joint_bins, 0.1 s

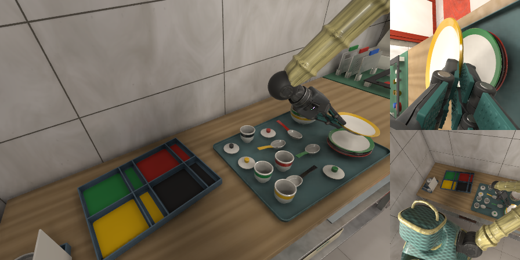R joints 138 42 10 119 -76 -93 87, 488 -511 136, -53 -61 -59, 39 44 -81, 5. Torso joints 674. Base. Camera 299 162 559, 68 -43 -59, -60 -79 -11

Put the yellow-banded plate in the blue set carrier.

125 125 134 125 137 126 133 0 128 128 128 128
